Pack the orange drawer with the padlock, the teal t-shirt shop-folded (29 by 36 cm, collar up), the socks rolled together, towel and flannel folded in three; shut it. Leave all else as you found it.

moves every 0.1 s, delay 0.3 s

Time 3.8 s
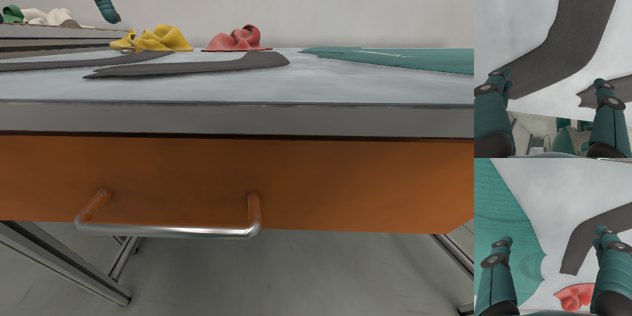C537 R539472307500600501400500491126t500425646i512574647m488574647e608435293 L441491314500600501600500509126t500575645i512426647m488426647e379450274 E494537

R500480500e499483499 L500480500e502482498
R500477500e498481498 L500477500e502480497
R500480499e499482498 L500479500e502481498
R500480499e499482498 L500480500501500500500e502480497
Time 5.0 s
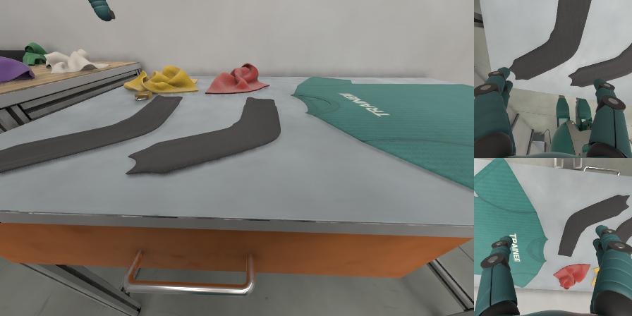C537 R539473303500600502400501491126t500425646i512574647m488574647e607441286 L441492311500600502600500509126t500575645i512426647m488426647e383455267 E494537

R499479500e498478490 L500479500e506476491
R499481500e497480489 L500480500e507476490
R500486500e498484488 L500485500499500500500e508478489
R500491501e497487487 L500492500e509482489
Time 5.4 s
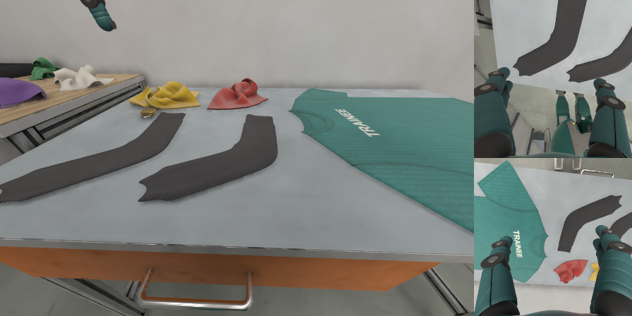C537 R539476301500600503400501491126t500425646i512574647m488574647e606442281 L441495309500600502600500509126t500575645i512426647m488426647e385455262 E494537

R500497502499500500500e497496492 L500498501499500500500e507491493
R500502502498500500500e497504499 L500503501498500500500
L500505501
hold
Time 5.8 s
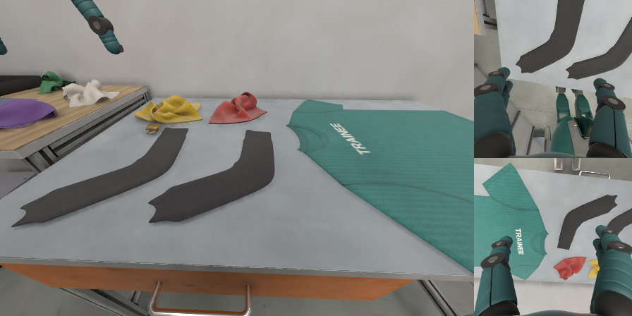C537 R539483301500600502400501491126t500425646i512574647m488574647e605448276 L441501309500600501600500509126t500575645i512426647m488426647e388459257 E494537

hold
hold
L500498499 E498500
E481500
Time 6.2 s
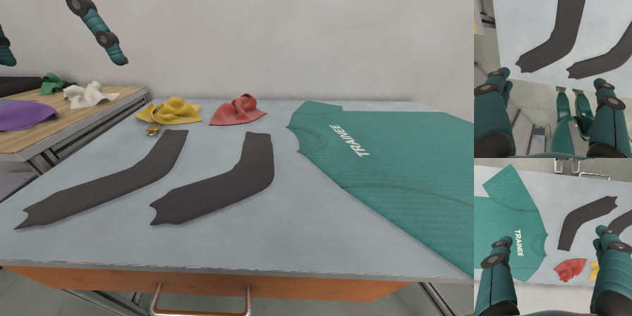C537 R539484302501600500400501491126t500425646i512574647m488574647e604450276 L441503309500600499600500509126t500575645i512426647m488426647e389460258 E494537

E452500
E419500
E396500
E390500
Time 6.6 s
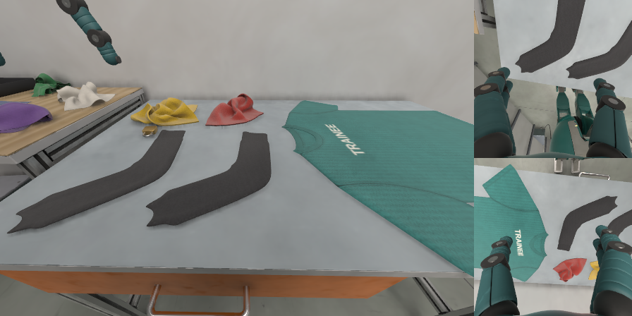C537 R530484306501600500402501479126t500425646i512574647m488574647e598450288 L432503301500600499598500521126t500575645i512426647m488426647e386460244 E487537

E403500
E433500
hold
hold
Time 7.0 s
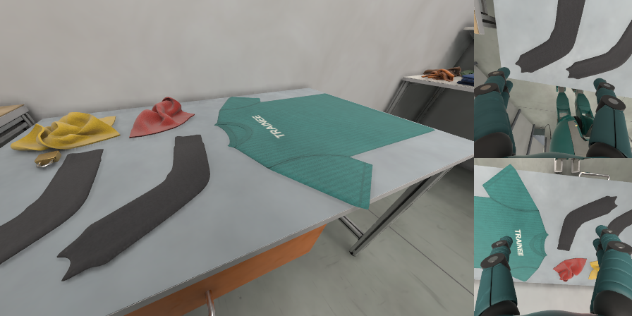C537 R495483311500600501418501443126t500425646i512574647m488574647e564450321 L407503268500600499582500557126t500575645i512426647m488426647e387460198 E464537

hold
hold
hold
hold
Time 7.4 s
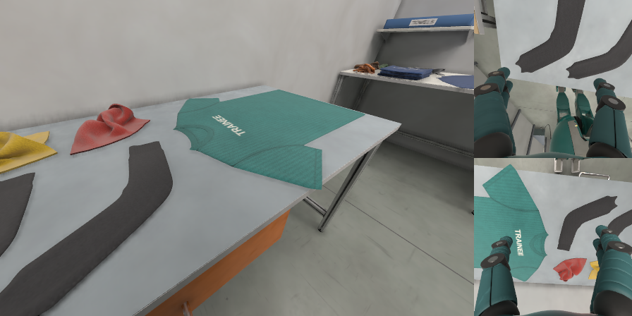C537 R485483310500600501426501433126t500425646i512574647m488574647e552450329 L402503256500600499574500567126t500575645i512426647m488426647e391460184 E457537

hold
E510500
E532500
E562500
E594500
E621500
E641500
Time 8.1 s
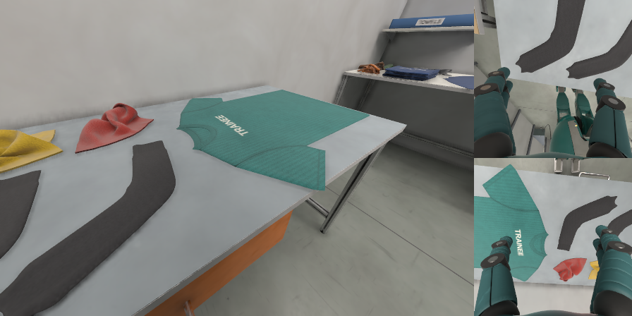C537 R491483310500600501421501438126t500425646i512574647m488574647e559449324 L405503264500600499579500562126t500575645i512426647m488426647e388459192 E461537

E651500
E651500
E641500
E621500
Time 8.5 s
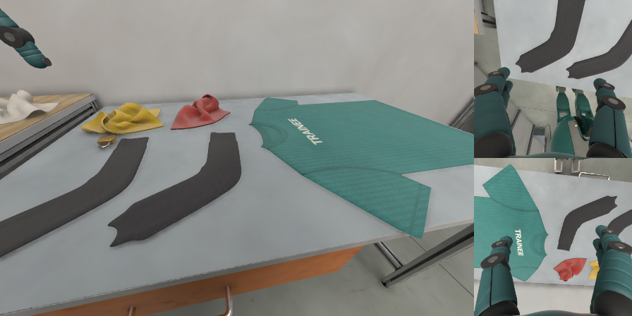C537 R536483303501600501401501486126t500425646i512574647m488574647e602449281 L437503306500600499599500514126t500575645i512426647m488426647e387459253 E491537

E593500
E559500
hold
hold
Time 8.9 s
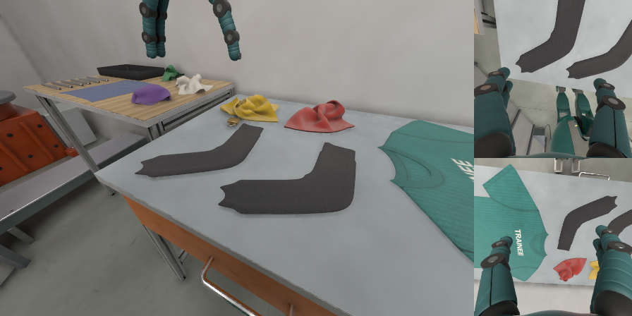C537 R574483269501600500411501545126t500425646i512574647m488574647e616449213 L495503327499600500589500455126t500575645i512426647m488426647e423459311 E526537

hold
hold
hold
hold
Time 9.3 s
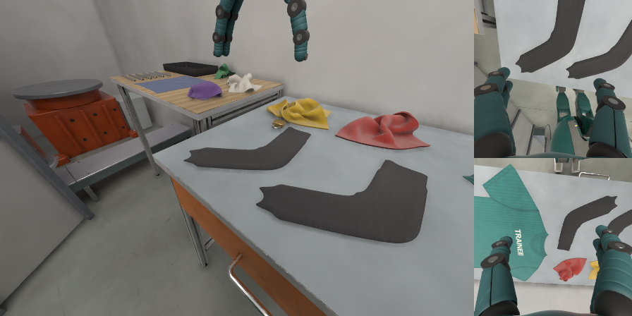C537 R580483258501600500418501557126t500425646i512574647m488574647e613449196 L510503327499600500582500443126t500575645i512426647m488426647e437459322 E534537

hold
B501502500
B503506498
B505511497
B507517495
B509522494
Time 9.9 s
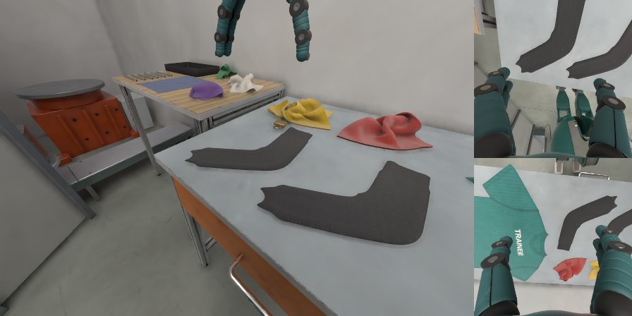C537 R580483258501600500418500558126t500425646i512574647m488574647e613449197 L510502327499600500582501442126t500575645i512426647m488426647e437460322 E534537

B511526493
B513529492
B514532491
B515534491
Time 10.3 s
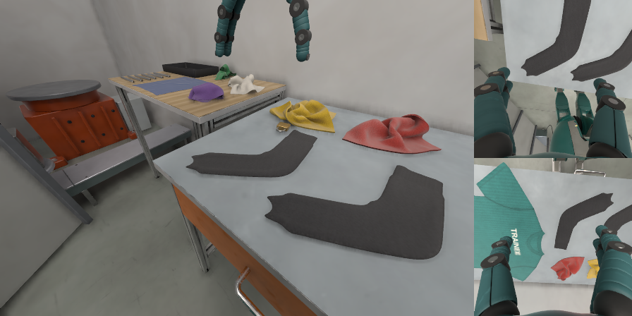C537 R580483258501600500418500558126t500425646i512574647m488574647e613449196 L510502327499600500582501442126t500575645i512426647m488426647e437459322 E534537

B515535491
B515536490
B515535490
B515534491
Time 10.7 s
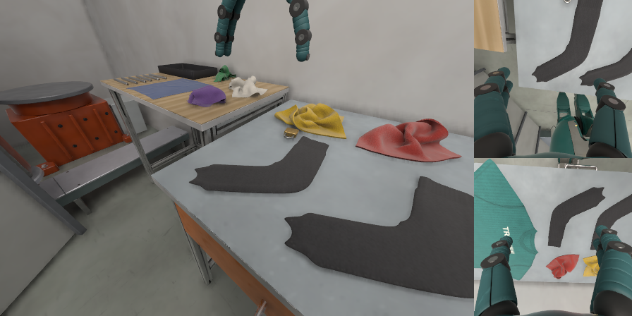C537 R580483258501600500418501558126t500425646i512574647m488574647e613449196 L510503327499600500582501442126t500575645i512426647m488426647e437459322 E534537

B514532492
B513529492
B511525493
B509520494
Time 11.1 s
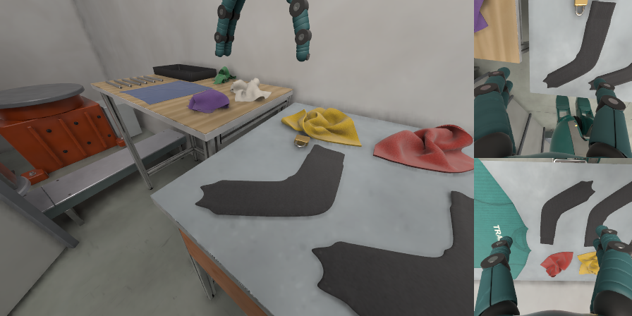C537 R580483258501600500418501558126t500425646i512574647m488574647e613449196 L510503327499600500582500442126t500575645i512426647m488426647e437459322 E534537

B507515496
B505511497
hold
hold
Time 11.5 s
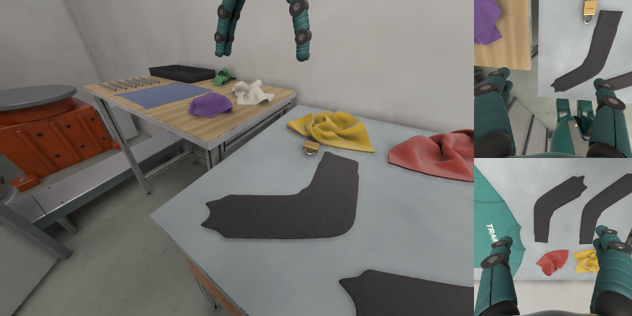C537 R580483258501600500418501558126t500425646i512574647m488574647e614449196 L510503327499600500582500442126t500575645i512426647m488426647e437459321 E534537

hold
hold
hold
hold
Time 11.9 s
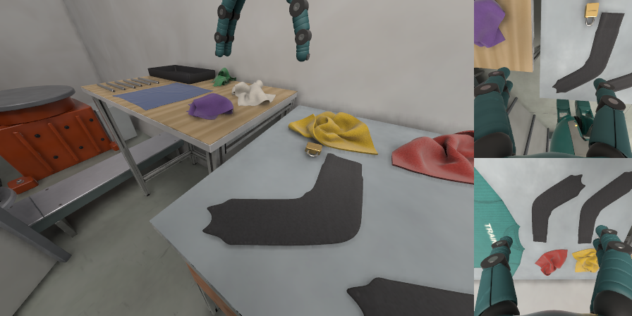C537 R580483258501600500418501558126t500425646i512574647m488574647e613449196 L510502327499600500582501442126t500575645i512426647m488426647e437459322 E534537

hold
hold
E497501
E479504
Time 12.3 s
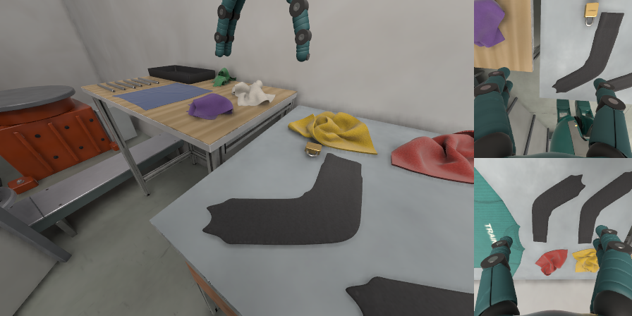C537 R580483258501600500418501558126t500425646i512574647m488574647e613449196 L510503327499600500582500442126t500575645i512426647m488426647e437459322 E534537

E448508
E415513
E393517
E389518
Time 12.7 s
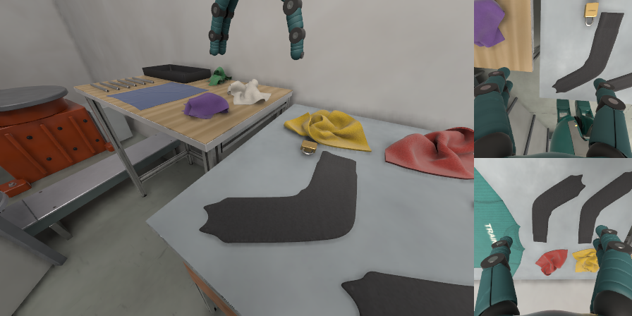C538 R577483264501600500414501551126t500425646i512574647m488574647e615449206 L502502327499600500586500449126t500575645i512426647m488426647e429459316 E530538

E405515
E437510
hold
hold
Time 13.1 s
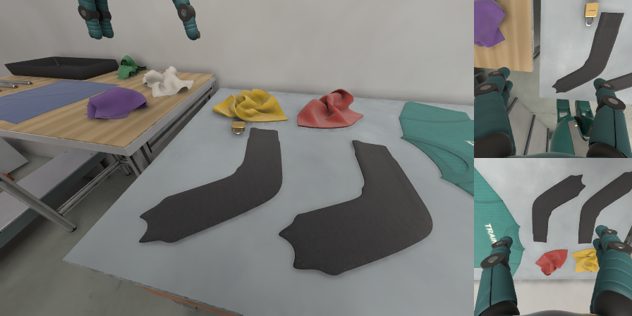C542 R549481297501600501400501504126t500425646i512574647m488574647e610447264 L453500317500600500600500496126t500575645i512426647m488426647e394457273 E501542

hold
hold
hold
hold
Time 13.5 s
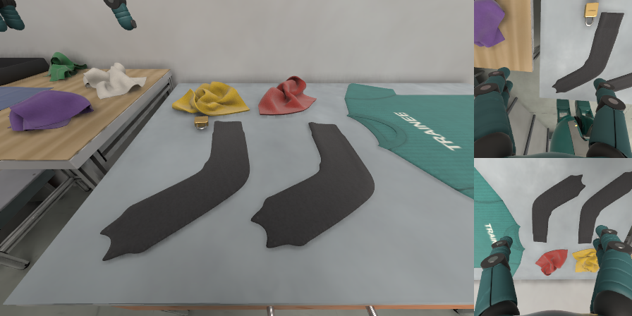C543 R543481300501600501400501497126t500425646i512574647m488574647e607447272 L446500313500600500600500504126t500575645i512426647m488426647e391457265 E497543

R502502504500497500500t500502500i500498500m500498500 L507500496500499500500t500497500i500503500m500503500e502495501
R504504508500495500500t500511500i500489500m500489500e502497498 L516501492500498500500t500489500i500511500m500511500e504490503
R506506512500492500500t500512500i500488500m500488500e503494496 L525502489500498500500t500488500i500512500m500512500e509493506
R509508516500489500500t500510499i500489499m500489499e503494496 L532503485500497500500t500490500i500511500m500511500e513499510
R510510518500486500500t500507499i500490499m500490499e504495496 L536503483500496500500t500492500i500511500m500511500
R510514519500485500500t500506500i500489500m500489500e502502499 L537506482500495500500t500494500i500511500m500511500
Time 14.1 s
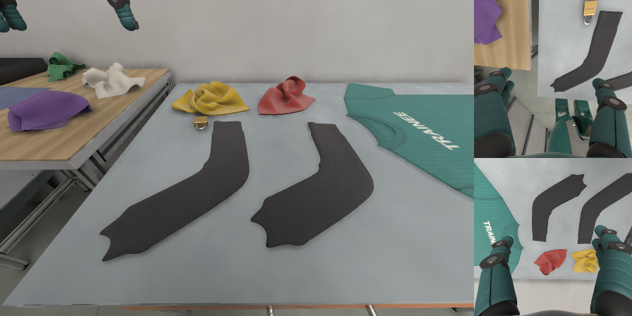C543 R545482303501600500400501491118t500432646i512567647m488567647e608446271 L451500311499600500600501506118t500568646i512433647m488433647e393454266 E497543

R509513519501485500500t500506500i500488500m500488500 L537506482500495499500t500494500i500511500m500511500
R509515518501486500500t500506500i500487500m500487500 L536508483500496499500t500494500i500511500m500511500
R509517517500486500500t500507500i500488500m500488500 L535510484499496500500t500493500i500511500m500511500
R508517516500485500500t500508500i500488500m500488500 L534510484499495500500t500492500i500511500m500511500
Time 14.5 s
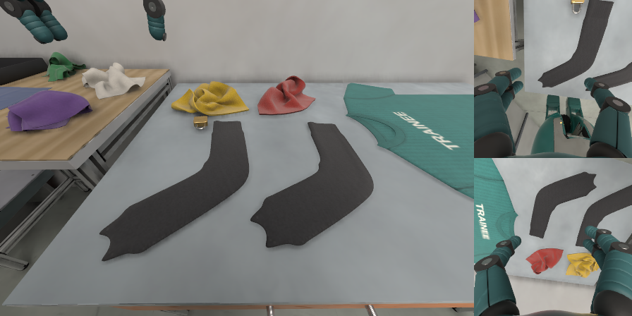C543 R549487311501600500404501470095t500441646i512553647m488553647e608446270 L466502303499600500599501512094t500558646i512447647m488447647e401455272 E497543

R508518516500485500500t500509500i500495500m500495500 L532511485500495500500t500492500i500505500m500505500
R508518515501486501500t500509500i500495500m500495500 L530513486500496500500t500491500i500505500m500505500
R507519514501486501500t500509500 L529514486500496499500t500491500i500504500m500504500
R507520514500485500500t500509500 L528514487500495499500t500491500
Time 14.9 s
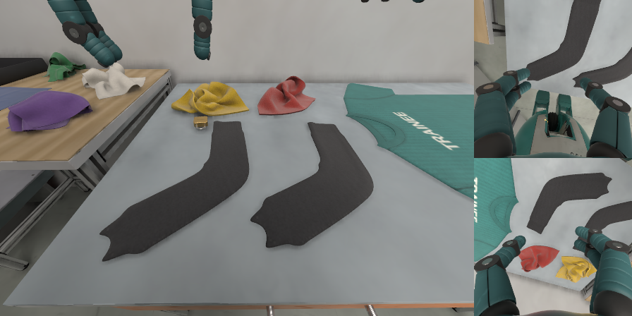C543 R553494318501600500414500450072t500450646i512539647m488539647e608451271 L482506296499600499598501519073t500550646i512459647m488459647e411458277 E497543

R506521513500485500500t500505499i500493499m500493499 L526515488500495500500t500499499i500504499m500504499
R506521512501486500500t500502500i500499500m500499500 L525516488500496500500t500490498i500511498m500511498
R506522511501486500500t500507499i500495499m500495499 L524516488500496499500t500496499i500503499m500503499
R506523511500485500500t500501500i500503500m500503500 L522517489500495499500t500487498i500507499m500507499
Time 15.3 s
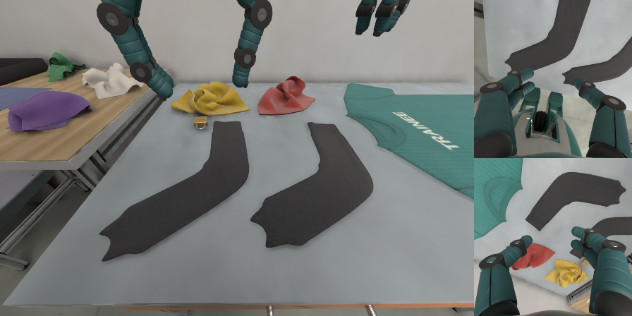C543 R556503324500600500427500432058t500461646i512536647m488536647e608456272 L494513290500600500597500526059t500539646i512463647m488463647e421461280 E497543

R505524510500485500500 L521517490500495500500t500502501i500495501m500495501
R505524509501486500500i500503501m500503501e499508502 L519518491500496500500
R504524509501486500500 L518518492500496500500
R504524508500486500500 L517519492500495500500
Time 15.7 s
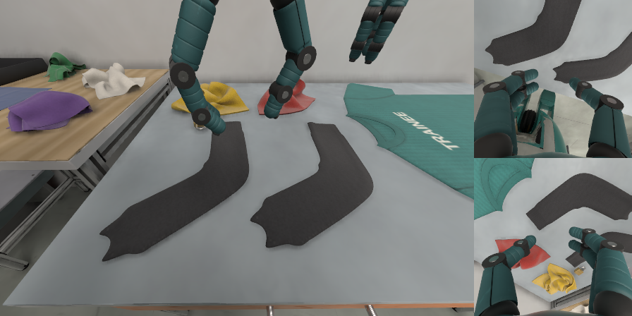C543 R559513329500600499444499417052t500465645i512533646m488533646e607461273 L505520284500600500595500532044t500531644i512470646m488470646e431466282 E497543

R503524507500485500500 L516518493500495499500
R504525506501486500500 L514519493500496499500
R503526505501487500500 L512520494500496500500
R502527505500489500500 L511520494500496500500
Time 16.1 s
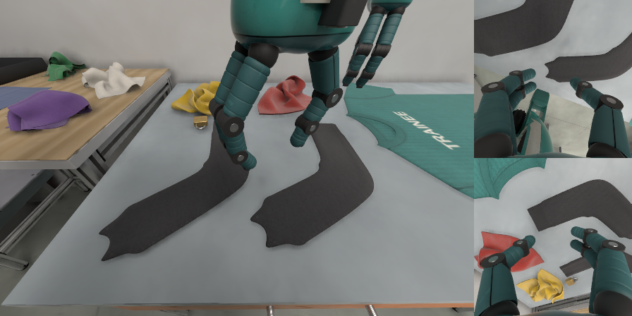C543 R561523333500600499464499407056t500463645i512536647m488536647e605465274 L512528281500600500592500539054t500536646i512465647m488465647e438470282 E497543

R502529504500492500500 L510523495
R501531504501494500500 L509526496500498500500
R502531503501495500500 L507528497500498500500
R501529502500496500500 L506526498
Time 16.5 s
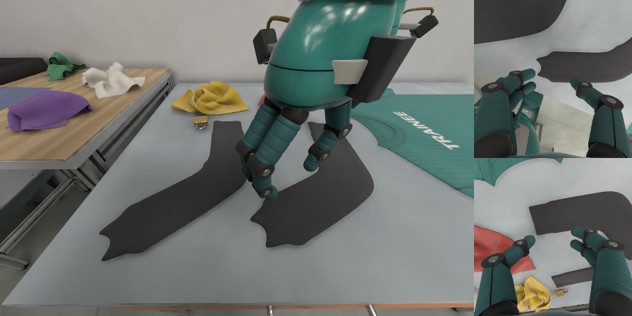C543 R562537335500600499483499401056t500463645i512536647m488536647e604471275 L518538278500600500590500544055t500536646i512465647m488465647e443476282 E497543

R501523501500497500500 L504521498500499499500
R500516500500498500500 L502514498
R500508500 L501507499500499500500
hold
